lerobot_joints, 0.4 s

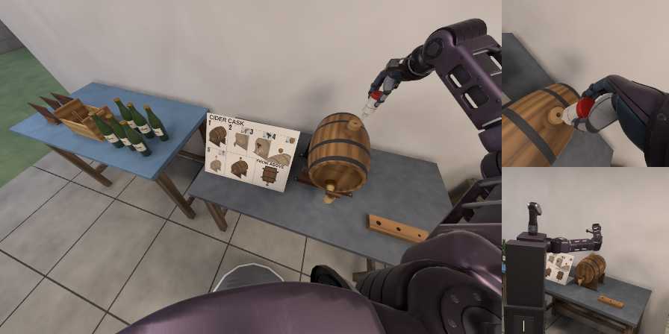R joints 87 72 -69 77 72 -73 21, 540 -472 434, -1 0 -100, 96 -28 -1, 29, tips 13 14 104, 20 55 105, 5 57 105, -9 36 47, -18 35 43. Torso joints 783. Base. Camera 124 -14 734, 58 -9 -81, -15 -99 0
{"j1.pos": 87.3, "j2.pos": 71.8, "j3.pos": -69.3, "j4.pos": 77.3, "j5.pos": 72.2, "j6.pos": -73.1, "j7.pos": 20.7, "grip.pos": 36, "thumb_x.pos": 12.6, "thumb_y.pos": 14.5, "thumb_z.pos": 104.4, "index_x.pos": 19.7, "index_y.pos": 55.5, "index_z.pos": 105.3, "middle_x.pos": 4.8, "middle_y.pos": 56.7, "middle_z.pos": 105.3, "ring_x.pos": -8.5, "ring_y.pos": 35.9, "ring_z.pos": 46.9, "little_x.pos": -18.1, "little_y.pos": 35.1, "little_z.pos": 43.1, "t1.pos": 782.6, "forward.pos": 0.0, "left.pos": 0.0, "turn_left.pos": 0.0}

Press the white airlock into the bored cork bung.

{"j1.pos": 86.5, "j2.pos": 70.2, "j3.pos": -69.0, "j4.pos": 75.8, "j5.pos": 72.9, "j6.pos": -71.4, "j7.pos": 18.1, "grip.pos": 18, "thumb_x.pos": 12.6, "thumb_y.pos": 28.5, "thumb_z.pos": 102.4, "index_x.pos": 18.7, "index_y.pos": 49.5, "index_z.pos": 104.3, "middle_x.pos": 4.8, "middle_y.pos": 49.7, "middle_z.pos": 103.3, "ring_x.pos": -8.6, "ring_y.pos": 36.1, "ring_z.pos": 46.5, "little_x.pos": -17.6, "little_y.pos": 34.6, "little_z.pos": 43.1, "t1.pos": 782.6, "forward.pos": 0.0, "left.pos": 0.1, "turn_left.pos": 0.0}
